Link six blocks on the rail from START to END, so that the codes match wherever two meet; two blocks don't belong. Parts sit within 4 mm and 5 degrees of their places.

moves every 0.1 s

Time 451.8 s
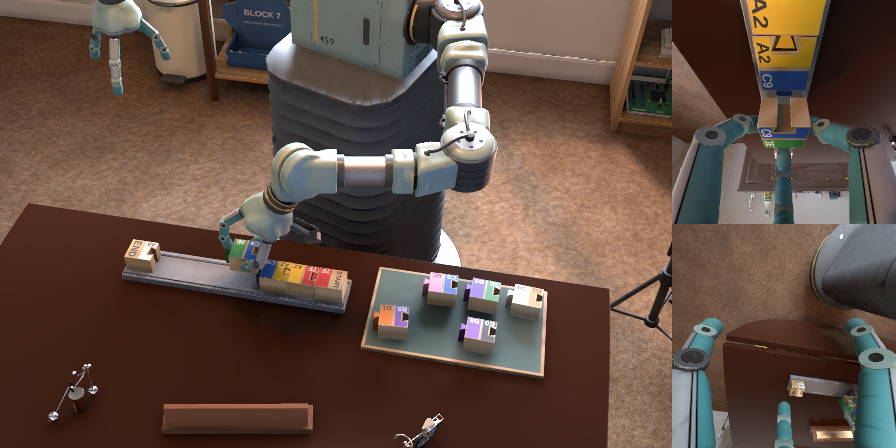C544 R397744618500600500585500448142t500418647i571541647m429541647e378711681 L458788533452587509526524406046t500534646i529483646m477487646e556735536

L502499500
L502500500i486515493m505504498
L502502500
L502504501500500501500
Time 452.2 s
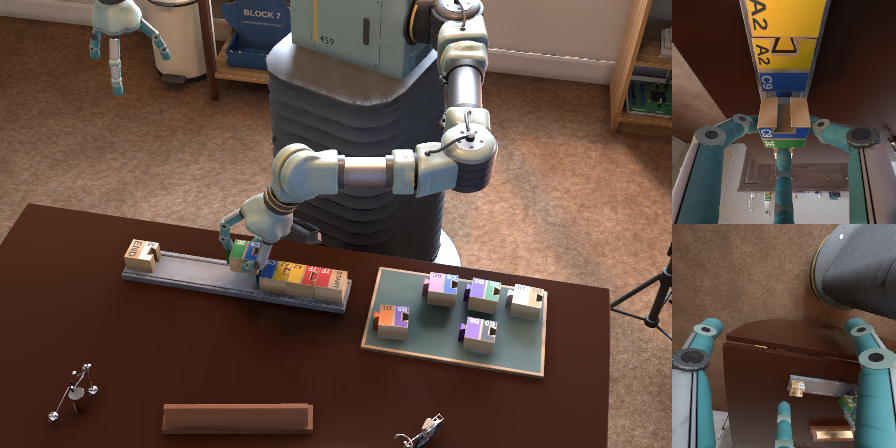C544 R397744618500600500585500448142t500418647i571541647m429541647e378711681 L458788533452587509526524406046t500534646i529483646m477487646e557736536

L502504501
L502504501500501501500t501487496m504503498
L502502500
L502502500
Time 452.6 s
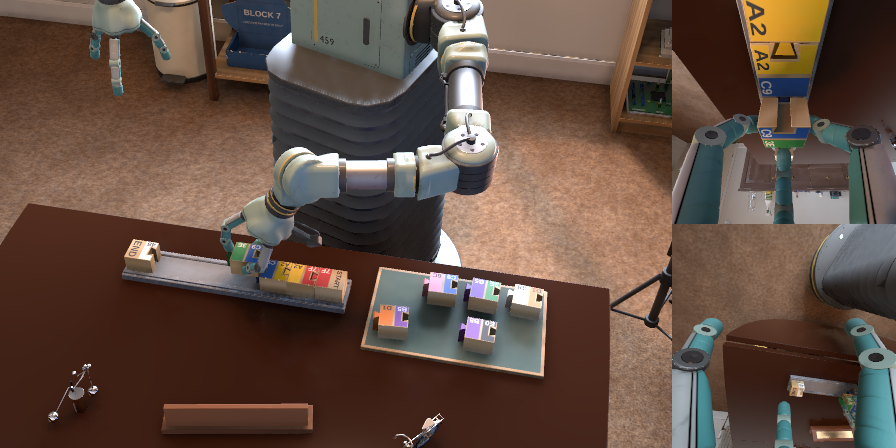C544 R398744618500600500585500448142t500418647i571541647m429541647e378711681 L459790533452587509525524406046t500534646i529483646m477486646e557737536

L502501500
L502502500
L502503500500500501500t501486496m504504498
L502506500
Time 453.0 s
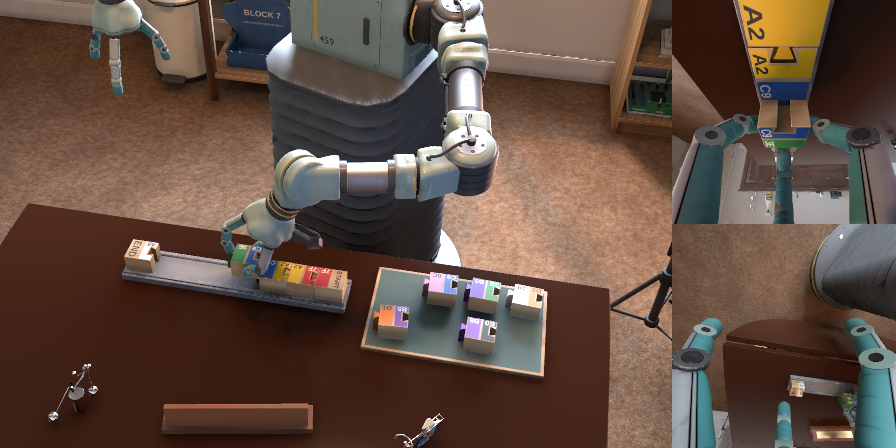C544 R397744618500600500585500448142t500418647i571541647m429541647e378711681 L459791532452587510525524406046t500534646i529483646m477487646e557738536

L502509501
L501512501
L501514501
L501515500500500499500
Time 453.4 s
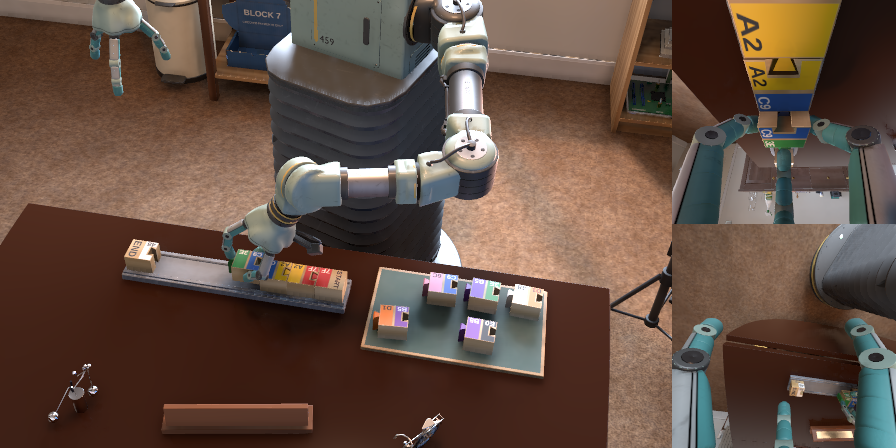C544 R398744618500600500585500448142t500418647i571541647m429541647e378711681 L459795533451587510525525406046t500534646i529483646m477487646e558740537

L501513501
L501510501
L501506501
hold
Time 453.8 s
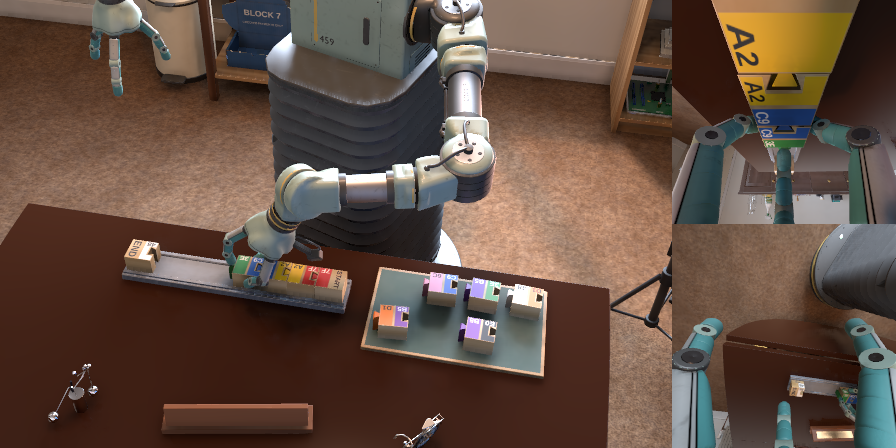C544 R397744618500600500585500448142t500418647i571541647m429541647e378711681 L459799533452587510525524406046t500534646i529483646m477487646e557742537

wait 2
Lt500493498i493508497m502502499
Lt500499500i500500501m501500500
L501498500t500501500i501499500m499499500
L501497500t500503500i502499500m497498500
L501493501t500504500i503499500m496498500
L502486501t500507500i506498500m490494501
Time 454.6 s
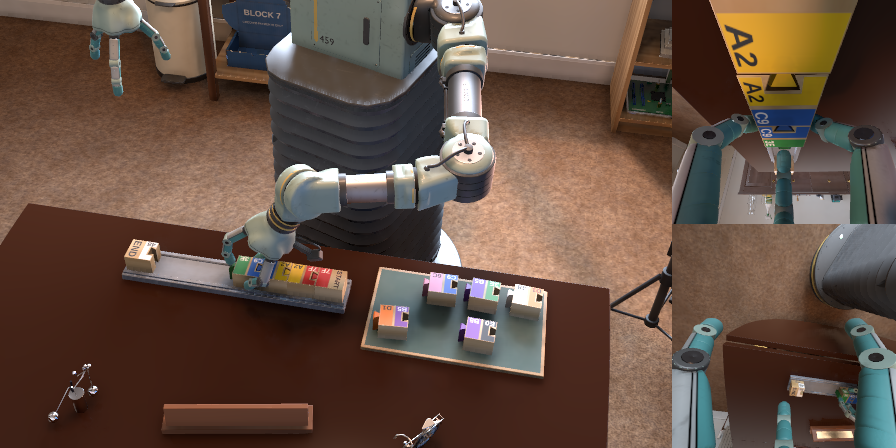C544 R397744618500600500585500448142t500418647i571541647m429541647e378711681 L459798532452587510525524406051t500537646i531481647m475486646e557742537

L507473500t500504500m490495501
L517462499t500501500m492496500
L539464496500500499500i501499500m496498500
L560472494
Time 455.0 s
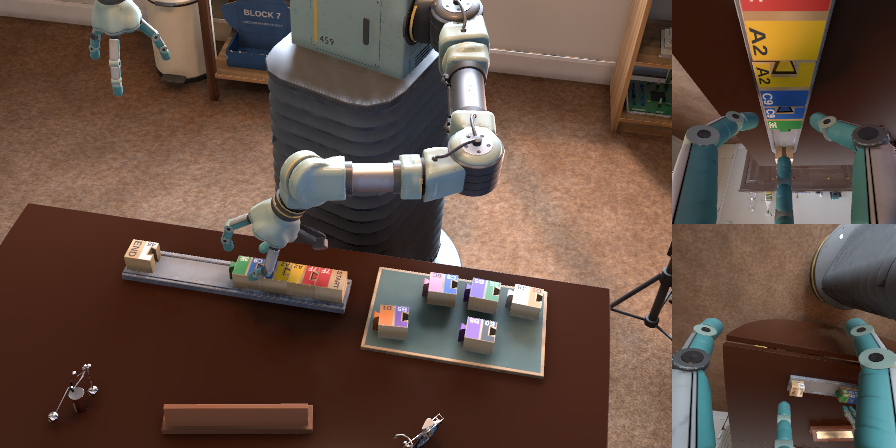C544 R397744618500600500585500448142t500418647i571541647m429541647e378711681 L463789532452587509525524406065t500541646i536480647m465480646e561737536

L578485491500501498500
L587492491
L589497490500502498500
L590499491500502498500
